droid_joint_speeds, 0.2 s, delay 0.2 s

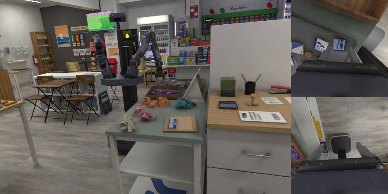R joints -46 36 -18 83 -7 74 34, 446 5 306, 0 0 -100, 0 -100 0, 110. L joints 97 17 -9 131 34 15 -120, -11 460 54, 0 0 -100, 30 -95 0, 57. Torso joints 558. Base. Camera 2183 1060 576, -90 -33 -28, -32 95 -8

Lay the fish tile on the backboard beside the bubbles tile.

[0.00, 0.00, 0.00, 0.00, 0.00, 0.00, 0.00, 0.00, 0.27, 0.25, 0.33, -0.04, 0.21, -0.24, -0.22, 0.48, 0.000, 0.000, 0.000, 0.00]
